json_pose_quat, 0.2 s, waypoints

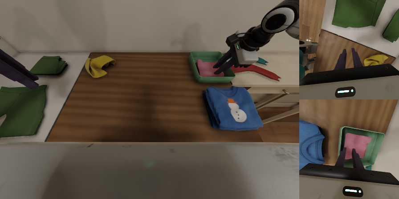R 538 -344 71, 31 0 -95, 95 0 31, 24. L 363 391 174, 4 0 -100, 87 50 3, 22. Base. Head 0 58. Camera 138 0 422, 53 0 -85, 0 -100 0
{"right": {"position": [0.538, -0.344, 0.071], "rotation": [0.111, 0.700, 0.697, 0.110], "gripper": 0.024}, "left": {"position": [0.363, 0.391, 0.174], "rotation": [0.015, 0.502, 0.865, 0.011], "gripper": 0.022}, "base": [0.000, 0.000, 0.000], "head": [0.002, 1.018]}

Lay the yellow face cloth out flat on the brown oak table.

{"right": {"position": [0.535, -0.343, 0.081], "rotation": [0.108, 0.701, 0.697, 0.107]}}
